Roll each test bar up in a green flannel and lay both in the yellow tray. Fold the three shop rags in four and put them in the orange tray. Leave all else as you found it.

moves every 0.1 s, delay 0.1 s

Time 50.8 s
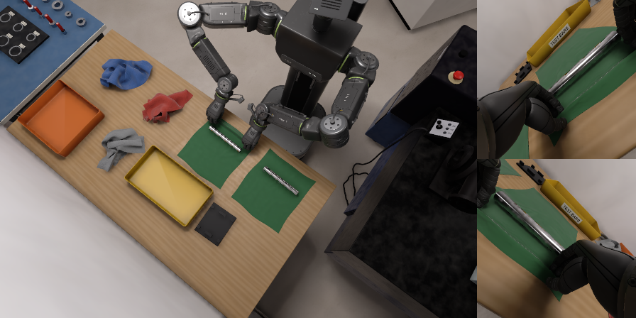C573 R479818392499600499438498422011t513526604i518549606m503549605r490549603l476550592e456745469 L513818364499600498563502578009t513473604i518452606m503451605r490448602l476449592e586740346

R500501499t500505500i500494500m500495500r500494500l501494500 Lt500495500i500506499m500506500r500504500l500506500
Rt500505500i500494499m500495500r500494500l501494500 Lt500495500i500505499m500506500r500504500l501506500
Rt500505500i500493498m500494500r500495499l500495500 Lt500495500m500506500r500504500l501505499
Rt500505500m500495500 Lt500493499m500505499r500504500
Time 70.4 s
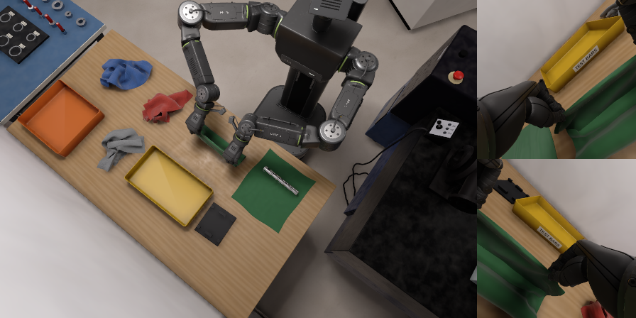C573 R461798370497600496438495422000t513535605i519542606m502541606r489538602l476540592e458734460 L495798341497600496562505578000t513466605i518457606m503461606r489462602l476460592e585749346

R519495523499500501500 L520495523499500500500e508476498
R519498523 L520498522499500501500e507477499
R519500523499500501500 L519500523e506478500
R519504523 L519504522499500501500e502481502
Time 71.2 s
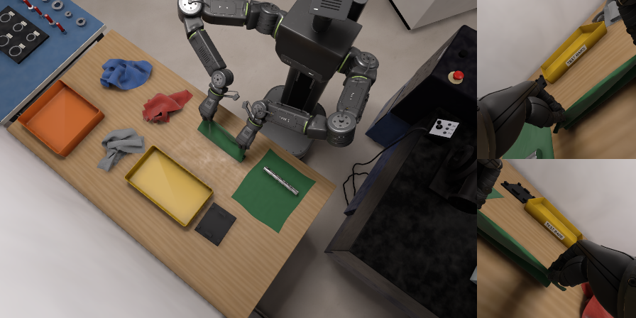C573 R474800386494599492438490422000t513535605i519542606m502541606r489538602l476540592e457736472 L508800357494599492562510578000t513466605i518457606m503461606r489462602l476460592e589733346

R515519518498500502500 L516519518498500501500e496503501
R514522517 L515522517498500501500e495510500
R513521515498499502500 L514521515498500502500e495512500
R510514511 L510514510
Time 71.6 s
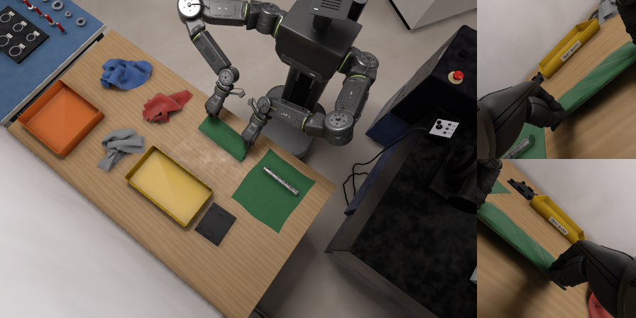C573 R479807392492599490438487423000t513535605i519542606m502541606r489538602l476540592e456741473 L513807363492599489562513577000t513466605i518457606m503461606r489462602l476460592e587735347

R506507506
L503502502
hold
hold
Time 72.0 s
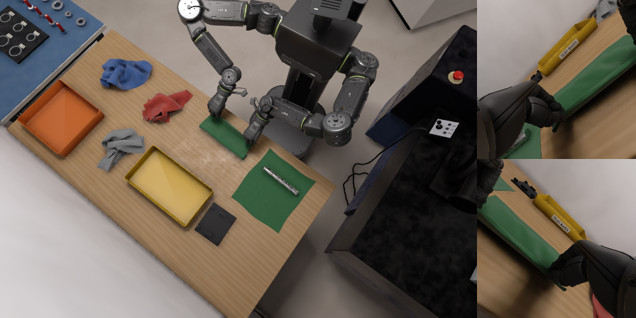C573 R480809393491599489439486422000t513535605i519542606m502541606r489538602l476540592e456742474 L514809365491599489562514577000t513466605i518457606m503461606r489462602l476460592e587736347

hold
hold
hold
hold
hold
hold
hold
hold
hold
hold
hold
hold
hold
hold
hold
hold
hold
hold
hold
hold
Li496525486
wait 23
R502505502 L502506501
R503512503 L503512502
R503516503 L503516502
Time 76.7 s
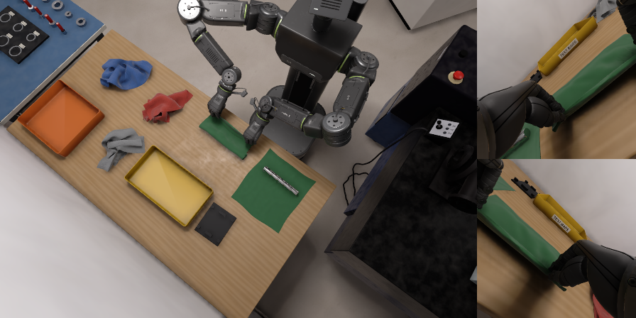C573 R480811393491599489439486422000t513535605i519542606m502541606r489538602l476540592e456743473 L514811365491599489562514577000t513465605i519457606m503461606r489462602l476460592e586737346

R502516501 L502516502
R501511501 L502511501
hold
hold
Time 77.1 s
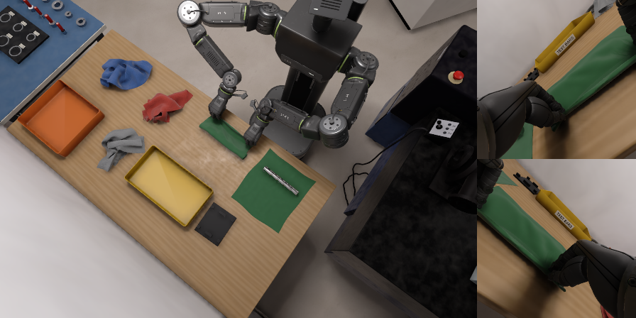C573 R480815394491599489439486422000t513535605i519542606m502541606r489538602l476540592e456745472 L514815365491599489562514577000t513465605i519457606m503461606r489462602l476460592e586740346

hold
hold
R502499501
Rt505532481i497482491m502492495r500503500l500502501 L502499501t504468481i497520490m502507495r500497500l500498500
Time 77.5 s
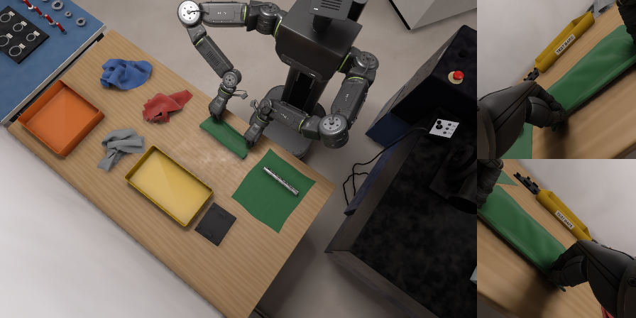C573 R481815394491599489439486422000t513535605i519542606m502541606r489538602l476540592e456745472 L514815365491599489562514577000t513465605i519457606m503461606r489462602l476460592e586740346

R503498502t502512493i499499498m501504498r499509501l498509501 L503499502t501488493i499504497m501495498r499491501l499491501
R503498503t500491499i499512500m500515499r499516501l500517501 L503498503t500510499i499488500m501486499r500483500l499483500
R503498503t500485500i499515500m500513500r500515500l501518500 L503498503t500515500i499485500m501485500l500483500
R502497503t500481501i499515499m500515500 L503497503t500518501i499485499m501485501l501489499
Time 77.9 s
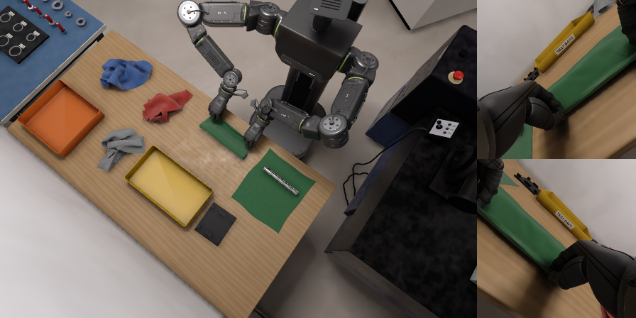C573 R481815394491599489439486422003t513533603i518549605m503550604r489549603l475552593e456745472 L515815366491599489562514577003t513467603i518451606m503452604r489450603l475448593e586740346

R503497502t500489501i500508500m500507501r501507499l501505499 L503497503t499510501i500492500r501493500l501494499
R503496502t500497500i500502499m500503500 L503497502t500503500i500498499m500496500
Ri500499500 Li500501500
Rt500501500 L502498501t500499500
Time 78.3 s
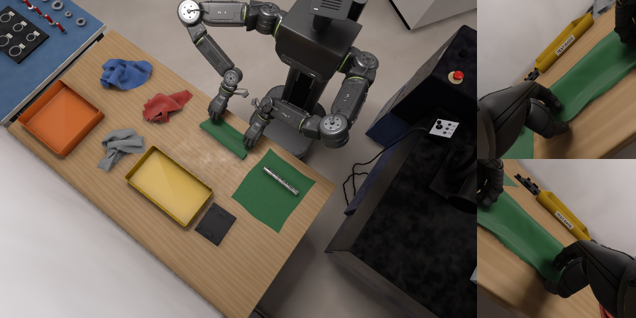C573 R482814395491599489439486422027t513519604i518559605m503559605r490558602l477560592e456745473 L515814367491599489562514577027t513481604i518441605m504441605r490441602l476440592e586740346

hold
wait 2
R503493503 L503493502e500492501
R504487504 L504487503e499481504
R505483505 L505483505e498475506
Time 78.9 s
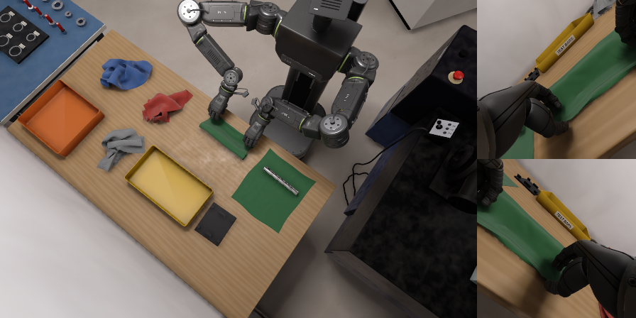C573 R482813395491599489439486422026t513520604i518559605m503559605r490559602l477560592e456744474 L516813367491599489562514577026t513480604i517441605m503441605r490441602l476439592e586737347

R505481505 L505481505e501475505
R504475504 L504476504e502474506
R502472502 L503472502e503468509
R502478501 L502478501e502473508
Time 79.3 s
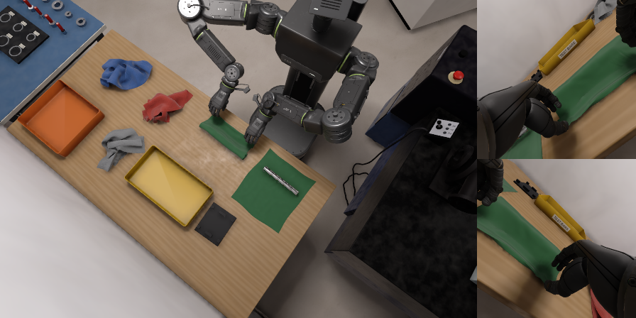C573 R483806397491599489439486422026t513520604i518559605m503559605r490559602l477560592e457741477 L517806368491599489562514577026t513480604i517441605m503441605r490441602l476439592e586727349

R502488500
L501495500
hold
R501499500 L501499500
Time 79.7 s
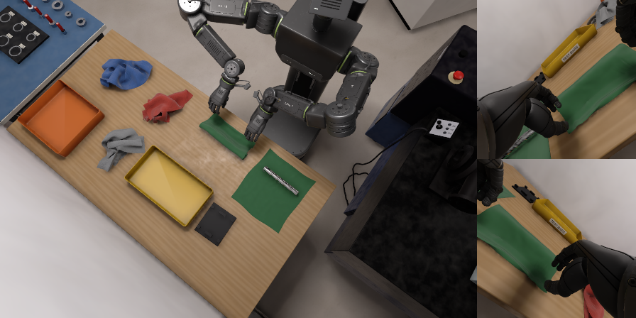C573 R483802397491599489439486422026t513520604i518559605m503559605r490559602l477560592e457740478 L517802369491599489562514577026t513480604i517441605m503441605r490441602l476439592e587723350

hold
hold
hold
hold
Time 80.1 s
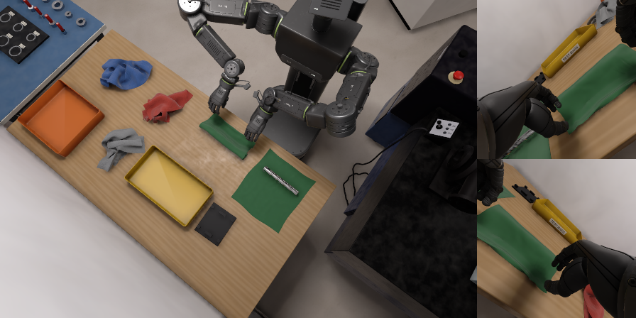C573 R483802397491599489439486422026t513520604i518559605m503559605r490559602l477560592e457740478 L517802369491599489562514577026t513480604i517441605m503441605r490441602l476439592e586723350

L501501500
hold
hold
hold
R514500489501500499500t500499500i500501500m500501500r500501500l500502500 L514500490501500499500t500501500i500499500m500499500r500499500l500499500
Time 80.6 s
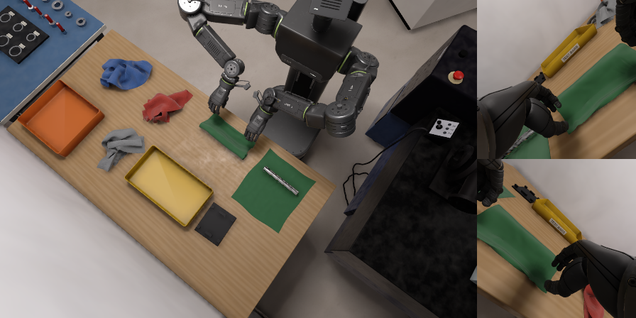C573 R483802397491599489439486422026t513520604i518559605m503559605r490559602l477560592e457740478 L517802368491599489562514577026t513480604i517441605m503441605r490441602l476439592e586724350

R526501478 L527500479
R536501469502500499500l500501500e506484434 L537501470502500499500e542496483
R540501466502500499500e513477429 L539502467502500499500e545496485
R540501467502500498500e521471430 L539501468502500498500
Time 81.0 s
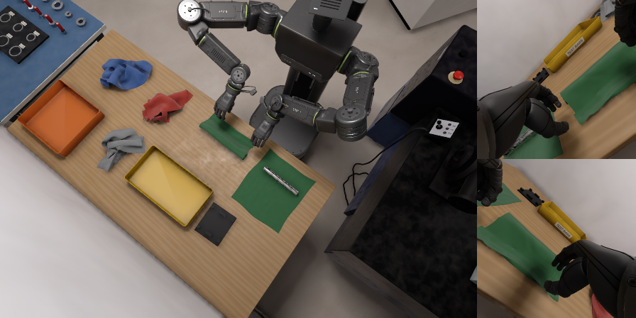C573 R493802388493599491438488422028t513519604i518560605m503560605r490560602l477562592e458735459 L527803360492599491562512577028t513481604i518441605m503440605r490440602l476438592e599723345

R539501469502500498500e528470434 L538501470502500498500
R538501469e533470438 L538501470502500498500
R538501468502500499500e538472442 L538502469502500498500e556515489
R538501467502500498500e539478448 L538502468502500498500e561525490
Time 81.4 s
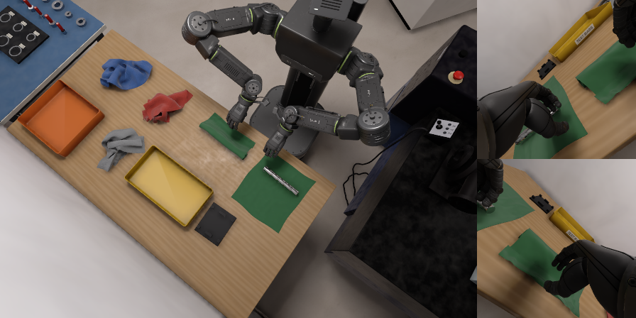C573 R506803377494600494438491422028t513519604i518560605m503560605r490560602l477562592e469725436 L540803349495600493563509578028t513481604i518441605m503440605r490440602l476438592e617723342

R538501467e541482454 L538502468502499498500e563531493
R538501468501500498500e539490459 L538502469e560527500
R538501469501500498500e535498463 L538501469501500498500e555521505
R537501469501500498500 L537501469502500498500e551518509
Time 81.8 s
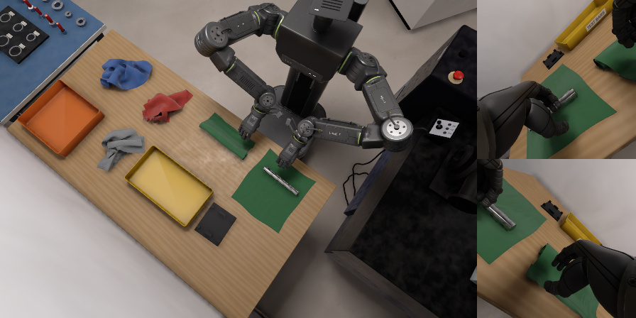C573 R520804365496600496437495422028t513519604i518560605m503560605r490560602l477562592e483720421 L553804338496600496562506578028t513481604i518441605m503440605r490440602l476438592e638733341

R537501469502500498500 L537501469e548517512
R537502468 L537502470502500499500e544517514
R536502469501500498500 L536503470501500498500e539517514
R530511475 L530510475e528517511
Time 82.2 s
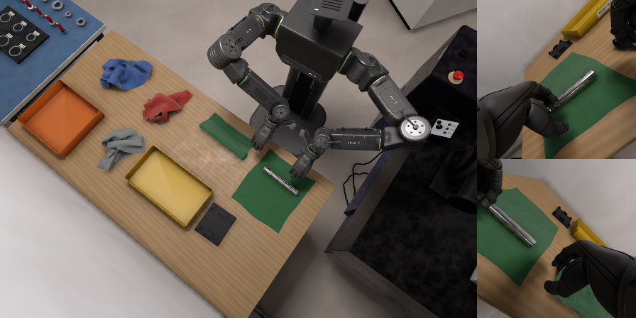C573 R531804355498600498437497422028t513519604i518560605m503560605r490560602l477562592e491722413 L565805328498600498563503578028t513481604i518441605m503440605r490440602l476438592e651737344

R523519482500499499500e517526481 L523519482
R518525486e508539484 L518525486
R515527489e504544487 L516527488
R510522492499500500500e502538491 L511521492500500500500
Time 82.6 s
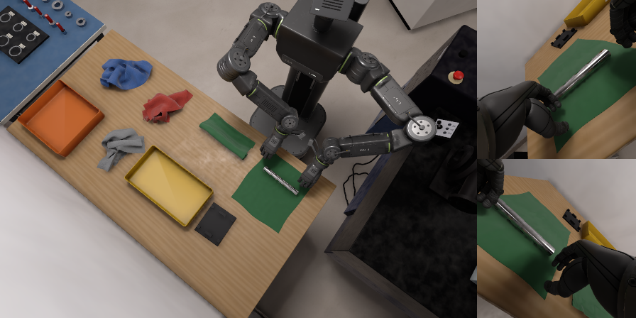C573 R541812347499600499438499422028t513519604i518560605m503560605r490560602l477562592e499734404 L574813320499600498563502578028t513481604i518441605m503440605r490440602l476438592e660744348

R505517497e500529495 L506515497
R501512500e497522499 L502512501e500508498
R499510502e496518500 L500510502e499510499
hold
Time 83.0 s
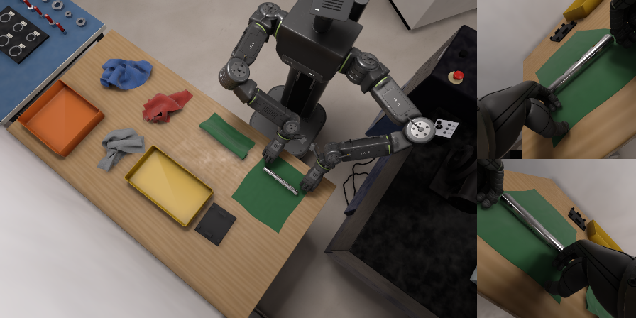C573 R542818346499600499438498422028t513519604i518560605m503560605r490560602l477562592e499743403 L575818319499600499563502578028t513481604i518441605m503440605r490440602l476438592e661747348

R499503501
hold
hold
R498501499t500504500i500496500m500495500r500496500l500495500 L498502499t500496500i500505500m500505500r500506500l501505500
R497501498 L497502498
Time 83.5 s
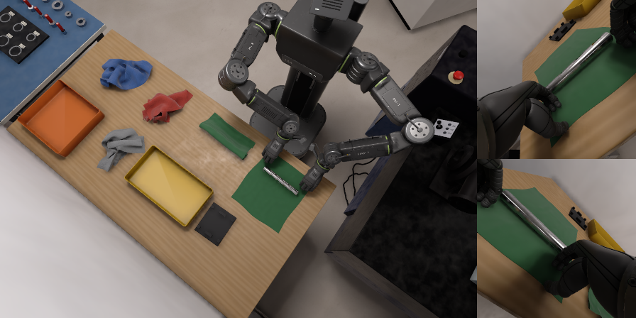C573 R542818346499600499438498422028t513519604i518560605m503560605r490560602l477562592e498744403 L575818319499600499563502578027t512481604i518441605m503440605r490440602l476438592e660747348

R496501497i500496500m500495500r500496500l500495500 L496502496i500505500m500505500r500506500l500505500
R496501496t500504500i500496500m500495500r500496500l500494500 L496502496t500496500i500505500m500505500r500506500l500505500
R495501496i500496500m500495500r500496500l500494500 L496502496t500496500i500505500m500505500r500506500l500505500
R495501496t500504500i500496500m500495500r500496500l501494500 L496502496i500505500m500505500r500506500l500505500
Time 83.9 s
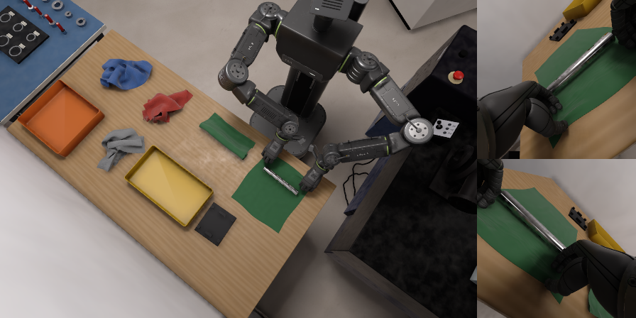C573 R541818345499600499438498422018t513523604i518554605m503553605r490554602l476554592e498744403 L574818318499600499563501578018t512478604i517447605m503447605r490448603l477445592e659747347

R495501497t500504500i500495500m500495500r500496500l501494500 L496502496t501496500i500505500m500505500r500506500l500505500
R496501497t500504500m500495500r500496500l500494500e503495499 L496502496t501495500i500505500m500505500r500506500l500505500
R497501498t500504500i500495500m500495500r500496500l500494500 Li500505500m500505500r500506499l500505500
Rt500504500i500495500m500495500r500495500l500494500 Lt500495500i500505500m500505500r500506499l500505500
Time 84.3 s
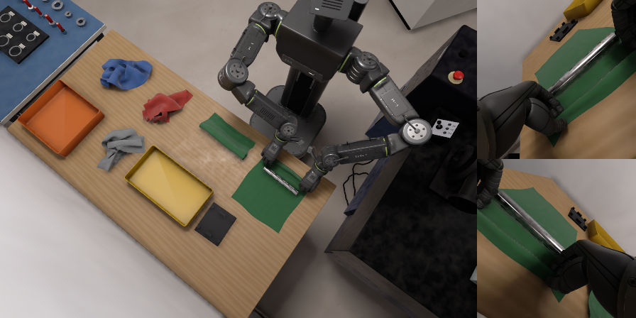C573 R540818344499600499438498422008t513527604i518549605m503547605r490549602l477547592e498743403 L573818316499600499563501578007t512474604i517454605m503453605r490455603l477452592e658747347

Rt500504500i500495500m500495500r500495500l500494500 Lt500495500i500505499m500505500r500505500l500505500
Rt500504500i500495500m500495500r500495500 Lt500495500i500505499m500505500l500505500
Rt500504500i500495499m500495500r500495500 Lt500495500i500505499m500505500r500502500l500505500
Rt500505500i500495499r500495500 Lt501497500i500501500m500501500
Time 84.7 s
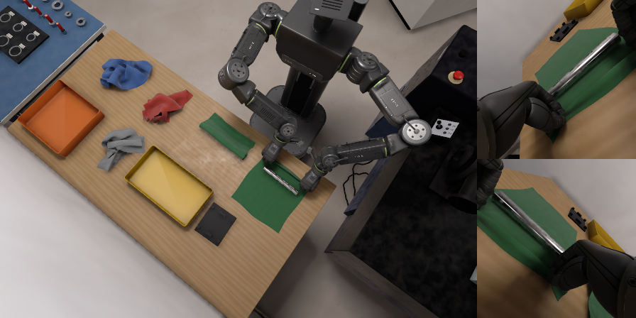C573 R539818343499600499438498422000t513530605i518543606m503541606r490543602l476540592e499743403 L573818316499600499563502578000t512470605i518458605m503459606r490461603l476458592e658747346

Rt500506500i500495499r500496500 Lt502482493i499509496m501505497l501502500
Rt500509497m501497498r500497500 Lt504468484i498517492m501509494
Rt502524489i498487494m501492495 Lt506461476i497522488m501512493
Rt505537479i497480490m502488493
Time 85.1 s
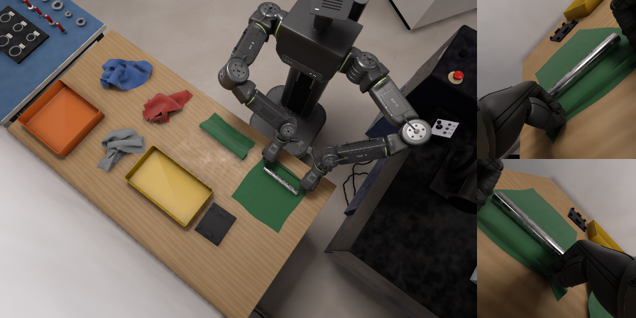C573 R539818343499600499438498422000t513531605i518542605m503540606r489539602l476540592e499743403 L573818316499600498563502578000t512469605i518458605m505460605r490462602l477460592e658747346

Rt506540475i496479488m502487493
hold
R498498500 L500499500
R497492499i496478488 L499493499m501512493
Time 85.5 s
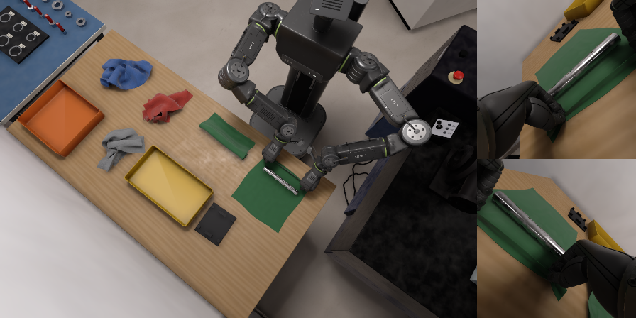C573 R539818343499600499438498422000t513533605i519541605m503540606r489538602l476540592e499742403 L573818316499600498563502578000t513468604i518459605m504460606r490462602l477460592e658747346

R496486497 L497487496
R494482495e500485502 L495482495
R492482494e503481501 L493481493t506463477
R491484491e503483501 L491483490m502512493
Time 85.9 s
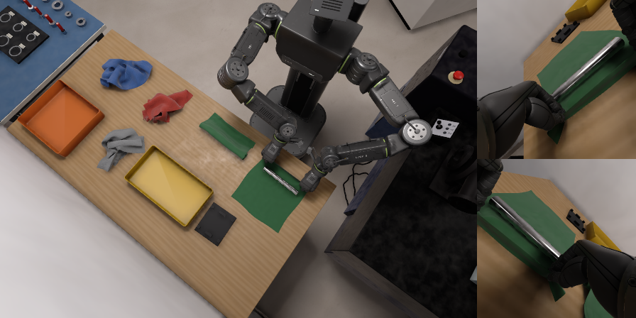C573 R538814341499600499438498422000t513533605i519541605m503540606r489538602l476540592e498738404 L571814315499600499563502578000t512467604i518459605m503460605r490462602l477460592e657745346

R491488492 L492488491
R494493495 L494493494
hold
R499498501
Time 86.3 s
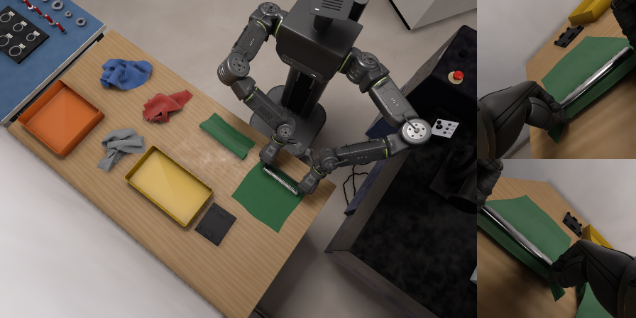C573 R536810339499600499438498422000t513533605i519541605m503540606r489538602l476540592e499735404 L569810312499600499563502578000t513467604i518458605m503460606r490462602l477460592e655744345

hold
hold
hold
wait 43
R495499495504500496500 L496498495504500496500
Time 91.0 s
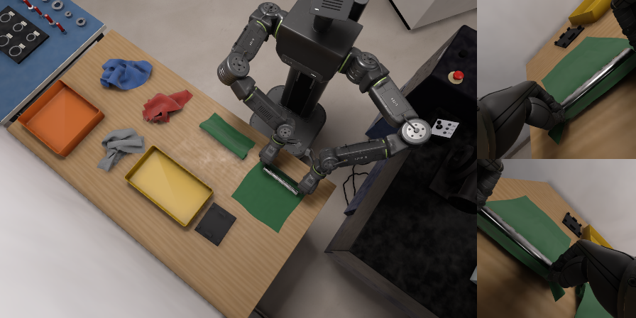C573 R536810338499600499438498422000t513533605i519541605m503540606r489538602l476540592e499735404 L569810311499600499563502578000t513467604i518458605m503460606r490462602l477460592e655744345

R490498489509500493500 L491498489509500492500
R485498485513500489500 L487498484513500489500
R483500483515500488500 L485499483515500488500
R484502483515500487500 L485500483515500488500
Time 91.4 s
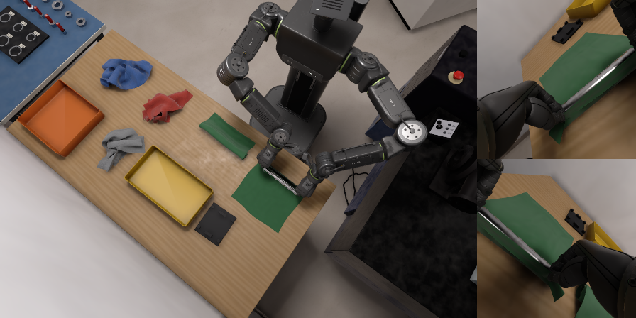C573 R533810335507599510438512422000t513533605i519541605m503540606r489538602l476540592e498738404 L566810308508599510562487577000t513466604i518458605m503460606r490462602l477460592e645741341

R486504484515500487500e507527493 L486503484515500488500
R487506486514500488500e510531493 L488506486514500488500e454502491
R488509488514500488500 L489508488513500489500i496523487e455505493
R489511490513500489500 L490509489512500490500e456508495
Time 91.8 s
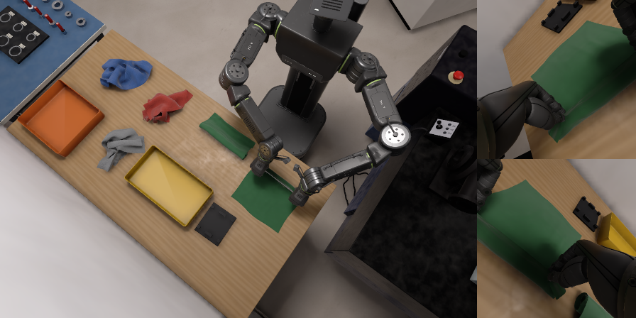C573 R529811330520595526441532426000t513533605i519541605m503540606r489538602l476540592e499745403 L563812303521594526559467574000t513466604i518458606m503459606r490462602l477460592e634741339

R491511492511500491500 L491510492511500491500
R494509496507500494500 L494507495507500494500t506464477m502514492
R497505499 L497505498
hold
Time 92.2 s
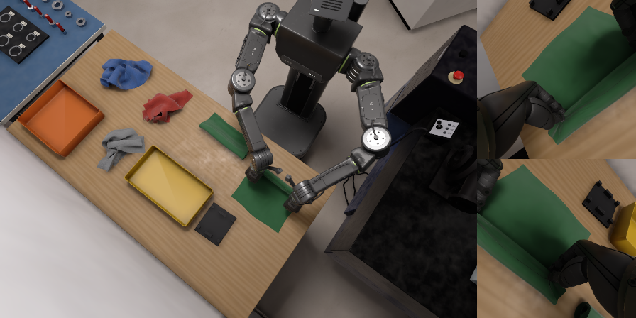C573 R526815326531587539446550432000t513534604i519542605m503540606r489538602l476540592e508753399 L559815300531587539554450568000t512466604i519458605m503459606r490462602l477460592e620744337

hold
hold
hold
R499500501t506537476 L500499501
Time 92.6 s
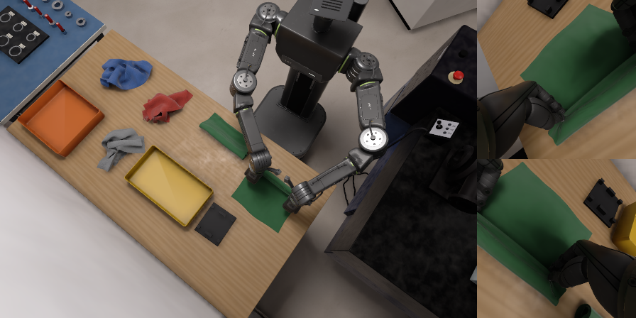C573 R526815326531587539446550432000t513534604i519542605m503540606r489538602l476540592e508753399 L559815299531587539554450568000t512466604i519458605m502460606r490462602l477460592e619744337

R498499501t504530483i497484491m501493494r500504501l499504500 L500499500t504471484i497517491m502508494r499496501l499496500
R498498501t501509495i499502499m500506498r500509501l498512501 L499498499t502492496i499500498m501493499r499488501l498487501
R498498500t500489500i500514501m499516500r500516500l499521501 L499498499t500512501i500486501m500482501r499479502l498481501
R498498500t499484501i499516500m499517500r500515500l500516500 L499497499t500517501i499483500m501485500r500486500l500485500
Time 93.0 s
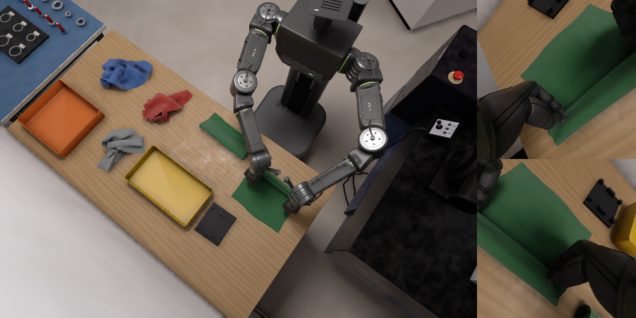C573 R526815326531587539446550432000t514535603i519545606m505545605r489544603l475547593e508753399 L559815299531587539554450568000t512465603i518455606m502456605r489454603l475453593e619744337

R498497500t499480501i499516499m499515500r500510499 L498497500t500520501i499483499m502486499r501493499
R498497500t499490500i499507499m499507499r500508499l502504499 L498497500t500511500i499492499m501494499r501496498l501495499
R498497500t500497500m499502500 L498497500t500503500i500498500l501496499
Rt500501500i500499500 Lt500499500i500501500
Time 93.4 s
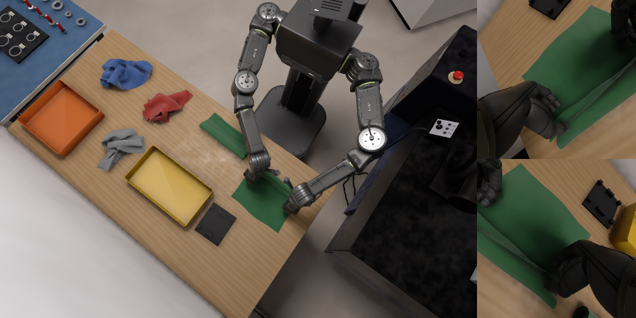C573 R525814325531587539446550432030t512518604i518561605m503560605r489558602l476561592e510753399 L558814298531587539554450568031t512483604i517439605m504440605r489442602l476440592e618744337

Rm500499500 Lt500498500
Li500501500
L500499501
hold
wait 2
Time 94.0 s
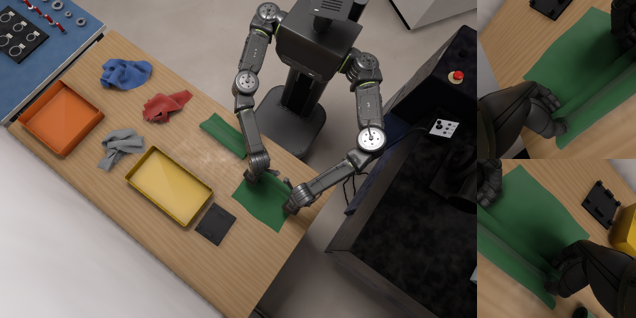C573 R525814325531587539446550432028t513519604i518560605m503560605r489560602l477562592e510753398 L558814298531587539554450568028t513481604i518440605m503440605r490440602l477438591e618744337

hold
R499499503 L499498502
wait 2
R499499503 L499499502
hold
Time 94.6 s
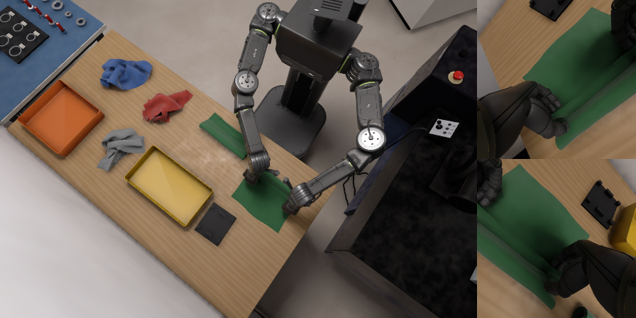C573 R524814325531587539446550432028t512519604i518560605m503560605r489560602l477562592e509753399 L558814298531587539554450568028t513481604i518440605m503440605r490440602l477438591e618744337

hold
hold
R498494500498500501500 L499494500499500501500
R497488498497500502500 L497489498497500502500
R496484497496500503500 L496484496496500503500
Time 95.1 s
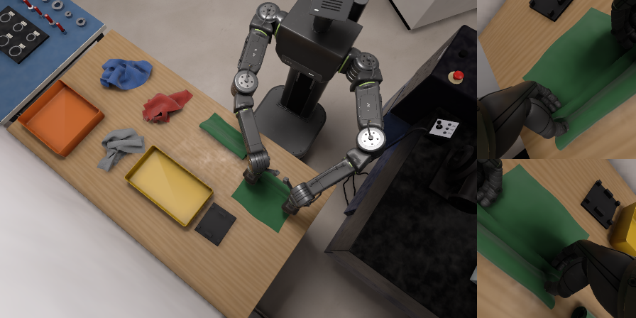C573 R524814325531587539446549432028t512519604i518560605m503560605r489560602l477562592e509753399 L558814298531587539554450568028t513481604i518440605m503440605r490440602l477438591e618744337

R495484495495500504500 L494484495495500504500
R490489491492500506500 L491488490492500507500
R486495486488500509500 L487494485488500509500
R484498482486500511500e498504501 L484498481486500511500e501502500
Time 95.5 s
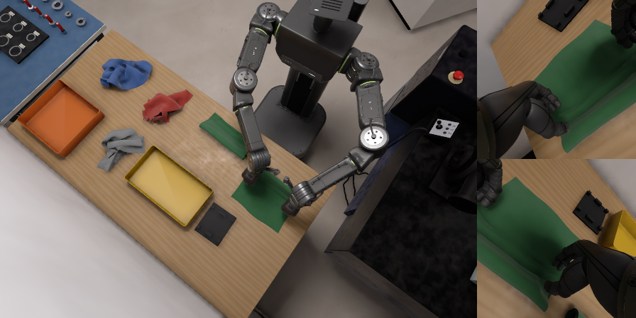C573 R522809322526591533443542429028t512519604i518560605m503560605r489560602l477562592e508750399 L556809295527590533556457571028t513481604i518440605m503440605r490440602l477438591e619742338

R483499481485500512500e498508501 L484499480485500512500e501501500
R483500481484500512500e498510500 L484500480484500512500
R482500481484500512500e499510500 L484500480484500513500
R482500481484500513500e501514499 L484500480484500513500
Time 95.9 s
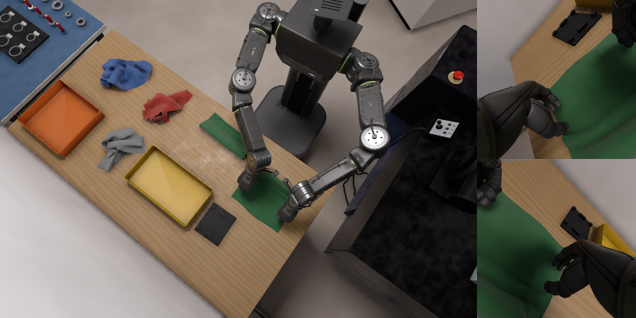C573 R516809315514598517439522424028t512519604i518560605m503560605r489560602l477562592e507751399 L550809287514598517561478576028t513481604i518440605m503440605r490440602l477438591e619742338

R483501481485500512500e504515499 L484501480485500512500
R485505484489500508500e509516497 L486504484489500508500
R488508487e516515496 L488508487
R489511489 L490511489
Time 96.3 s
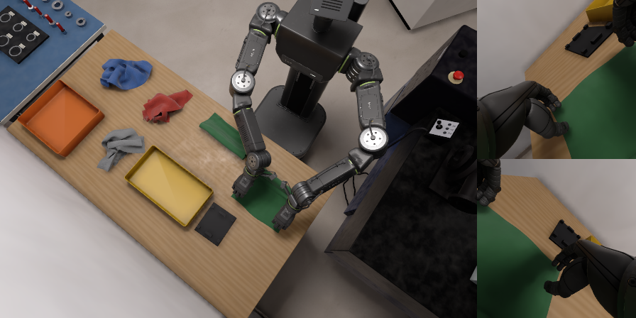C573 R510809307500600501438501422028t512519604i518560605m503560605r489560602l477562592e507755400 L544810280501600501562499578028t513481604i518440605m503440605r490440602l477438591e619744337

R491512491499500501500 L491510491499500501500
R494508495 L494507495
hold
hold
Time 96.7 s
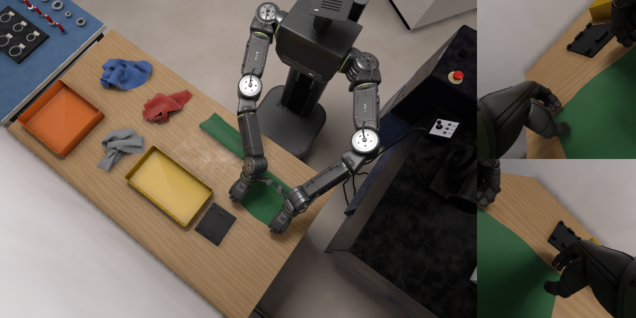C573 R506813303499600499438499422028t512519604i518560605m503560605r489560602l477562592e516759397 L541814275499600499562501578028t513481604i518440605m503440605r490440602l477438591e614748338

hold
hold
L500499501
hold
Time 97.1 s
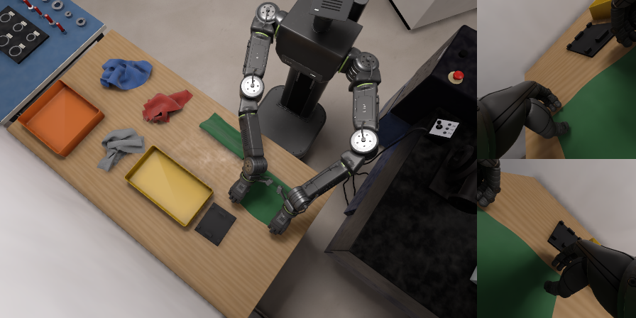C573 R506813302499600499438498422028t512519604i518560605m503560605r489560602l477562592e516759397 L540814275499600499562502578028t513481604i518440605m503440605r490440602l477438591e613748338

R500499504
L500499502
hold
hold
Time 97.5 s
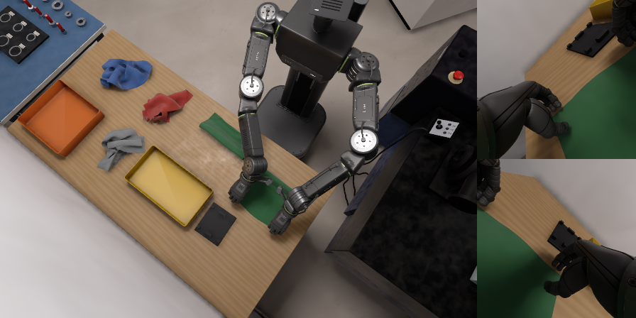C573 R506814303499600499438498422028t512519604i518560605m503560605r489560602l477562592e516759397 L540814275499600499562502578028t513481604i518440605m503440605r490440602l477438591e613748338

R500505503 L500505502
R500511503 L500511502
R500512503 L500511502
R500508503 L500508502
